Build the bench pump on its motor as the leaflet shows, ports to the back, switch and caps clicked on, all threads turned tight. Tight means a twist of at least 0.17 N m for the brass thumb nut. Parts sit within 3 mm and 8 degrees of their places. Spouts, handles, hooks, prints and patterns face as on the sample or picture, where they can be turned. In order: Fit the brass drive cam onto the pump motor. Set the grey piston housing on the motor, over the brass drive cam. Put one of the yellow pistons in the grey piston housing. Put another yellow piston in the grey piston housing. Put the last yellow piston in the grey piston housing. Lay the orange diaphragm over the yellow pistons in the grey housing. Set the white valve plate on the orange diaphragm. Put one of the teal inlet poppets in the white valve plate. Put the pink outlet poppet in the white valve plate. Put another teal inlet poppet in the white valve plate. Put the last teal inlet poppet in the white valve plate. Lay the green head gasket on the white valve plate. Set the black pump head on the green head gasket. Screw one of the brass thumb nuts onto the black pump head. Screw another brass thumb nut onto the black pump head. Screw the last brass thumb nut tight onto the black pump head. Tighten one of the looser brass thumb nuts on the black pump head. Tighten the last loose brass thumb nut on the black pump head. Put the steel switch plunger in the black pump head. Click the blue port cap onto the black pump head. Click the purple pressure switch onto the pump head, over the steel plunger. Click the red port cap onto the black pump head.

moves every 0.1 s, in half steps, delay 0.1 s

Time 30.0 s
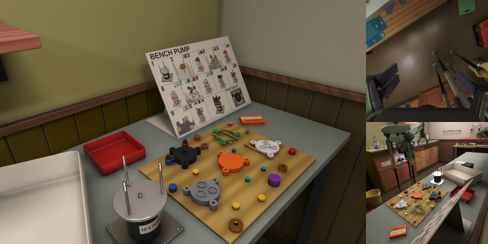C528 R486543185500600500597500524120e531511258

hold
B502499500
B508496502
B518491503
B527486505
B536481506
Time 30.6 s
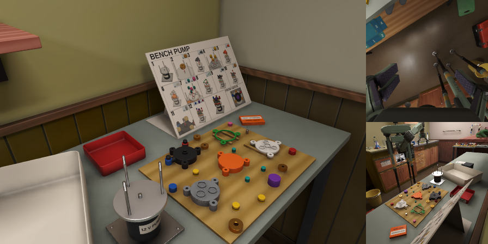C528 R487543189500600500597500525120e532511264

B543478508
B550474509
B556472510
B559470511
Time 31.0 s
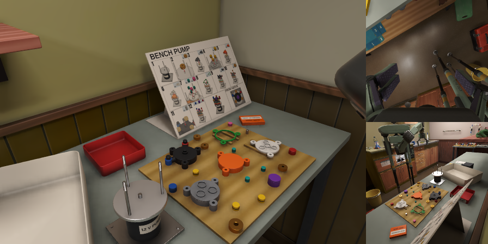C528 R490543207500600500596500527120e533511284

B564468512
B564467512
B564467511
B565467512
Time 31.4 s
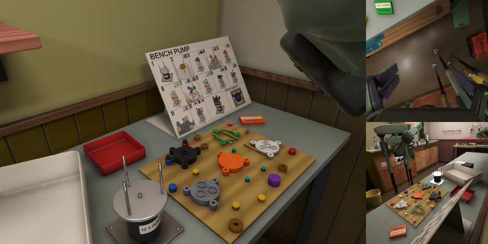C528 R494543233500600500595500530120e534511312

B562469511
B559470511
B555472510
B549475509
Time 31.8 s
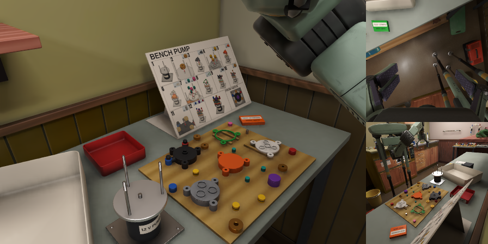C528 R497543257500600500594500533120e535511337

B542479508
B533483506
B525487505
B516492503
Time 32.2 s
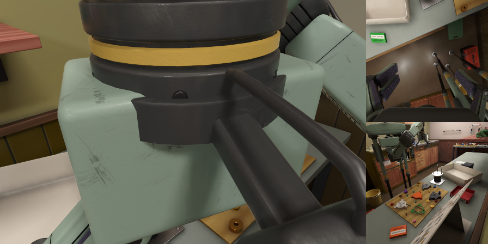C528 R498543274500600500594500535120e535511352

B507496501
hold
hold
hold
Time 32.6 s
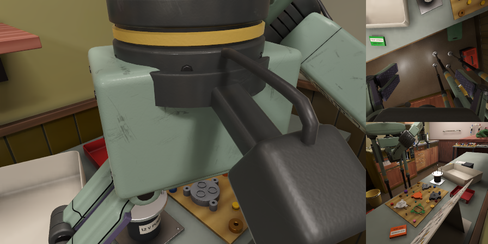C528 R499543276500600500593500536120e535511354

hold
hold
hold
R502502513500504500500
R504504527497508499500
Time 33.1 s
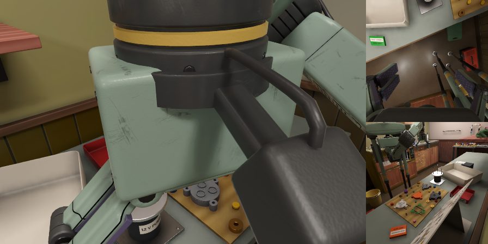C528 R499543276500600500594500535120e535511354

R508506554496516500500
R513510576495524498500
R514512598495532498500
R517516608492534497500e613522550
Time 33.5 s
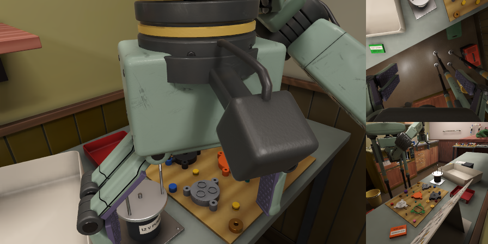C528 R501545289500600497597500523120e547518363

R517516616493536499500e626520543
R518514616493536499500e625512528
R518514616493536499500e620512517
R517514616493538499500e612514510
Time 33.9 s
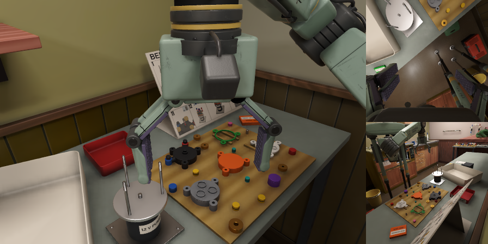C528 R504548312500600491600500497120e573521370

R518516614494536501500e604504498
R517516616495536503500e596508496
R517516616495536503500e581518496
R516516615493538504500e571512490
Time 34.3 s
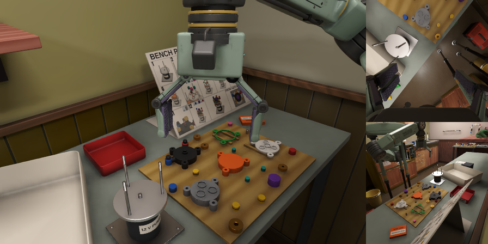C528 R508551336496599486596500472120e592524370

R516516615493536504500e565498484
R518514618495538503500e555498484
R516514615495536504500
R515516613495536504500
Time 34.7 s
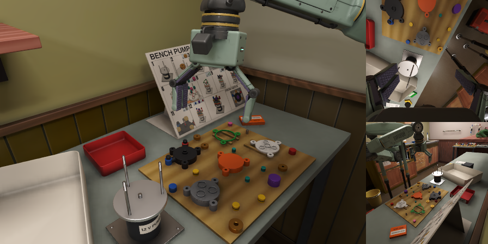C528 R511554360490598482585499448120e603526368

R512514603495532504500
R512512590497528504500
R507508561499520503500
R504504540501514502500
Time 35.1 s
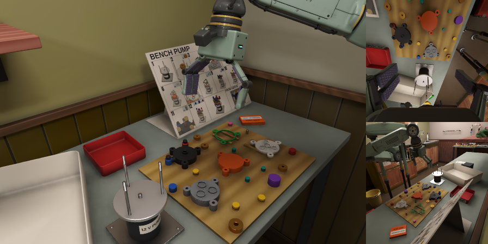C528 R514557380483597481572499431120e606529368

R500502518
R499502507500502500500
hold
hold
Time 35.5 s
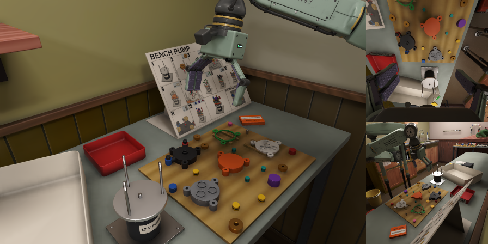C528 R514557383481597482569500427120e606529368

hold
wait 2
R499498498
hold
hold
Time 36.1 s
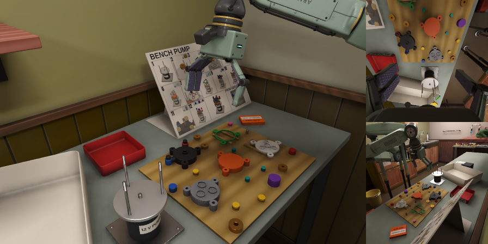C528 R514557383481597482569500427120e606529368

hold
R500490500
R501482497500500500460
R504488485502500499460
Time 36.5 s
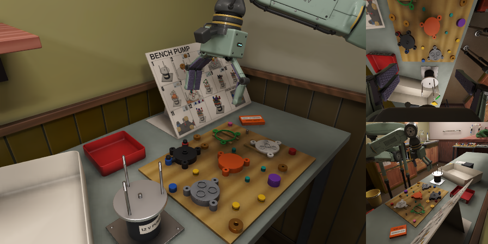C528 R514555383481597482569500428119e606528368

R507504470504500498460
R510532448505500496460
R513554431505500493460
R515572421507500492460
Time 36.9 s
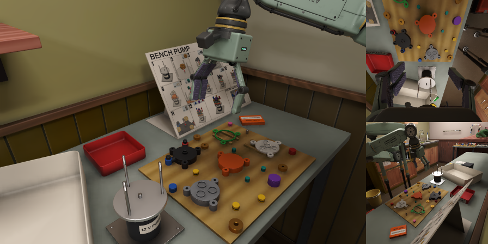C528 R516561373484598485569500427087e610529366

R516580419508502489460
R518584418510502488461
R518584418512500488500
R516586419510500488500
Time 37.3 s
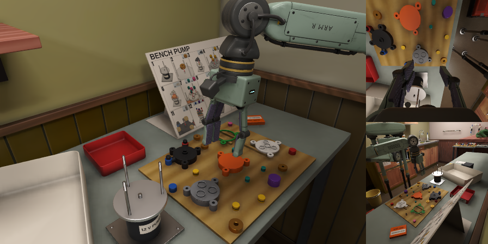C528 R519578357492599493568501427051e614530365

R515586421510500488500
R513582427508500489500
R512568438505500493500
R509548458503500496500
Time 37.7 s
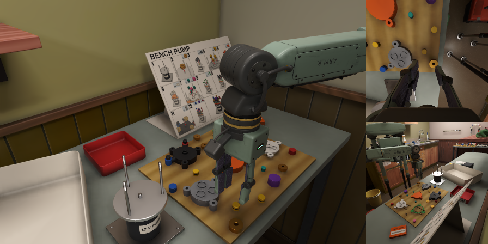C528 R522594342499600499568500427039e610530367

R506532475
R502516490
R500506496
hold
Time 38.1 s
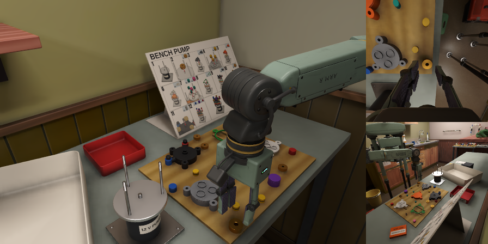C528 R523599338500600500568500427039e609531368

hold
hold
R502508499
R502516499
R502530499
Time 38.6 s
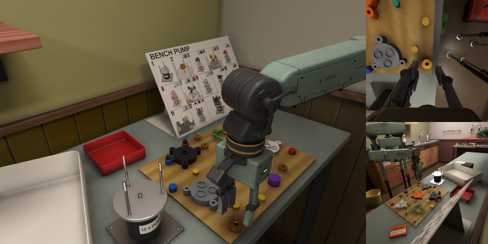C528 R523600338500600500568500427039e609532368

R500536500
R499532498
R500522500502500499480
R500512500
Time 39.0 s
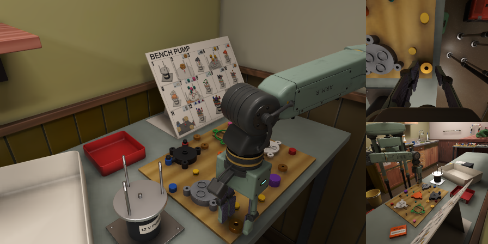C528 R523606338500600500568500427039e608534369

hold
hold
hold
hold
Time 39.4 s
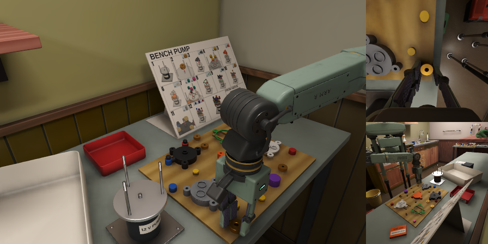C528 R523607338500600500568500427027e607534369

hold
R500490500
R500474500
R498450501500500500490
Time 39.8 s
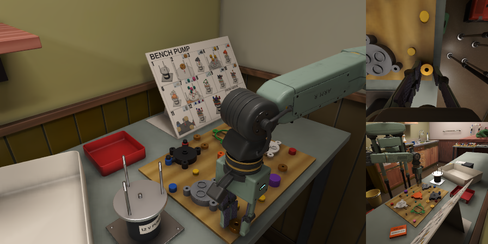C528 R523606338500600500568500427027e608533369

R496428500
R489408501
R480396501
R470396501
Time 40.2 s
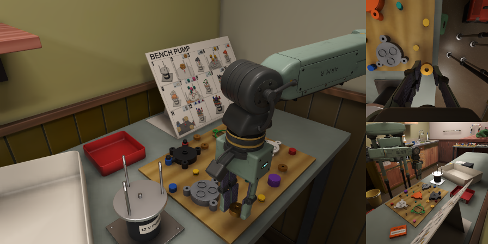C528 R522590338500600501568501427027e607525366

R456400501
R441406502
R426416503e414482515
R411434504e398494519
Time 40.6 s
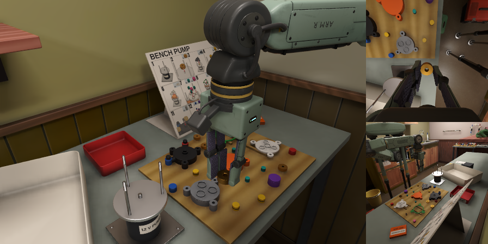C528 R512570338500600500568500427027e595517367

R400454504
R394474505
R393488503
R400502504
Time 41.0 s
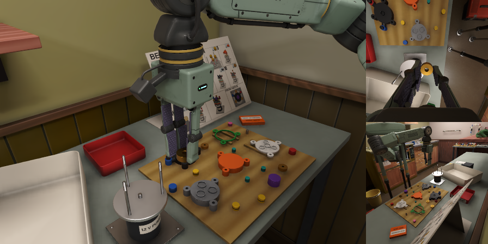C528 R492561339501600500568499427027e573515368

R415512504
R442516504
R465514501
R483510502
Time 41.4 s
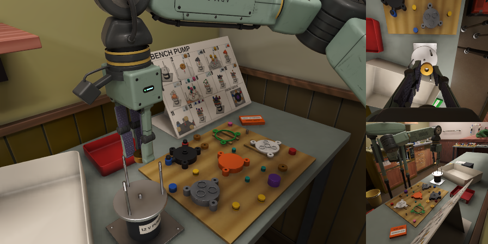C528 R477563340501600500568500427027e561515366

hold
R498502501
hold
hold
hold
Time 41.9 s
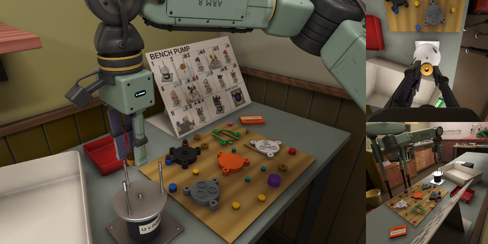C528 R475564340500600500568500427027e560516366

R500510500
R500520500
R500538500
R500552500
R500560500
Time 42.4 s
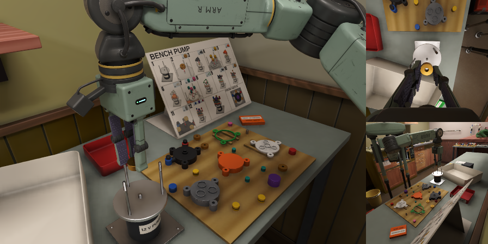C528 R475569340500600500568500427027e560518368

R500558500
R500542500
R500528500
R500514500
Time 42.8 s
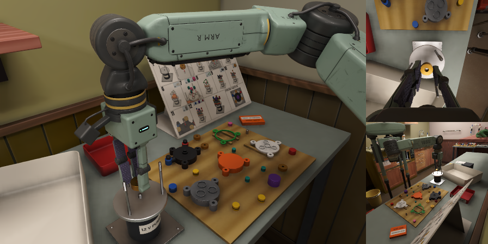C528 R475579340500600500568500427027e560523369

R500506500
hold
hold
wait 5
R500508500
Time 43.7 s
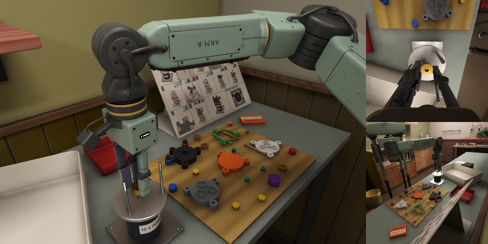C528 R475581340500600500568500427027e560523369

R500516500
R499518498
R499514498
R500508500
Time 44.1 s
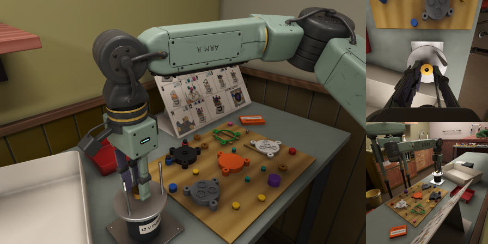C528 R475584340500600500568500427027e560524370

hold
hold
hold
R500502500500500500510
R500502500500500500506
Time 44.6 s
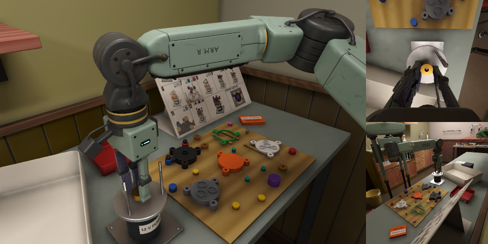C528 R475584340500600500568500427027e560524370

hold
hold
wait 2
R500492500
R500486500
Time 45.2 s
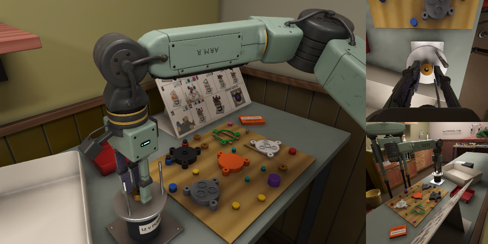C528 R475584340500600500568500427033e560524370

R501482502
R501484502
hold
R500496500
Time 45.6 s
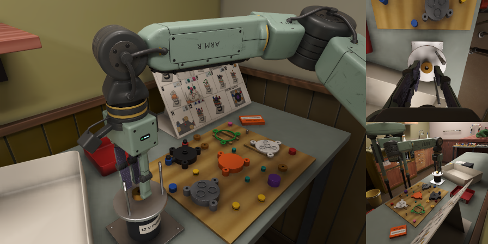C528 R475581340500600500568500427033e560523370

hold
R500500500500500500479
hold
hold
hold
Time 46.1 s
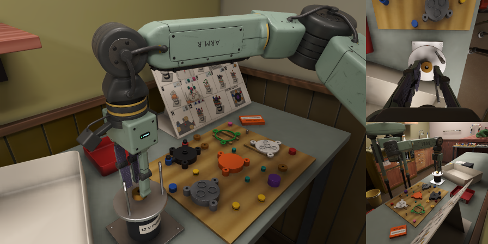C528 R475581340500600500568500427020e560523369

hold
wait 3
R500502500
R500508500
R500516500
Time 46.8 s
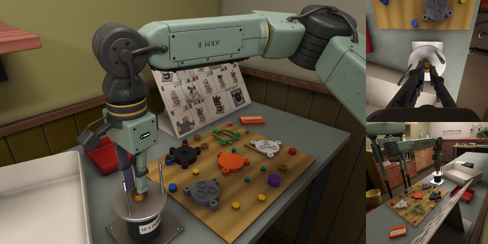C528 R475581340500600500568500427012e560523370

R500522500
R500524500
R500526500
R500530500
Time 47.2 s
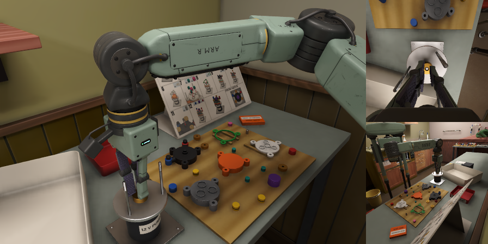C528 R475584340500600500568500427012e560525370

R498538501
R498540501
hold
R499542503
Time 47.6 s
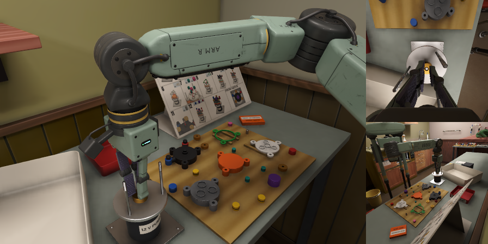C528 R475584340500600500568500427011e560525370

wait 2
R498530501
R498514501
R498482501
R500446500
